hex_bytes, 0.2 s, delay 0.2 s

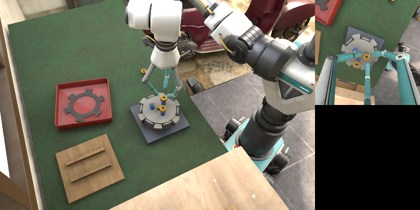R 31 661 540, 0 100 0, 96 0 28, 34, tips 0 -23 200, 20 12 199, -20 12 199. Camera 787, 1 81 59, 100 -2 0

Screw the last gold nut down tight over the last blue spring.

8BC84980F8077F1665CC0800800800800800800800800800
